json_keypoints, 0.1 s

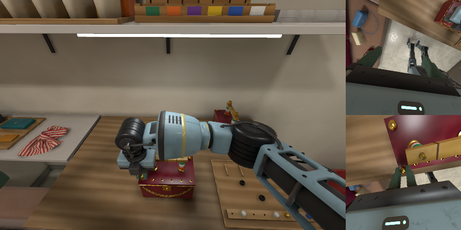R 428 69 934, 0 0 -100, -14 -99 0, 15. L 289 301 1205, 0 0 -100, 0 -100 0, 110. Base. Head -7 37. Camera 153 -10 1408, 79 -10 -61, -12 -99 0
{"right": {"points": [428.3, 69.1, 1053.9, 430.4, 86.7, 933.9, 425.4, 52.1, 933.8]}, "left": {"points": [289.3, 301.3, 1325.3, 289.1, 236.1, 1205.4, 289.3, 366.1, 1205.2]}, "base": [0.0, 0.0, 0.000], "head": [-0.121, 0.650]}

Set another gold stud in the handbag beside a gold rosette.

{"right": {"points": [428.4, 69.1, 1047.3, 429.5, 79.3, 927.3, 426.6, 59.5, 927.3]}, "left": {"points": [289.1, 301.3, 1325.3, 289.0, 236.1, 1205.4, 289.2, 366.1, 1205.3]}, "head": [-0.122, 0.650]}
